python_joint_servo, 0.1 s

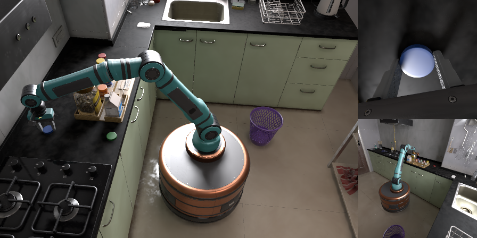R joints -112 28 75 0 77 93, -266 806 835, 0 0 -100, -32 95 0, 49. Base. Camera -1121 21 1953, 68 9 -73, 15 -99 2
arm.servo_j([-1.957, 0.495, 1.303, 0.000, 1.344, 1.629])
arm.gripper.move(0.049)
base.move(0.000, 0.000, 0.000)

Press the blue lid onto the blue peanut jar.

arm.servo_j([-1.947, 0.483, 1.253, -0.001, 1.405, 1.619])
arm.gripper.move(0.037)
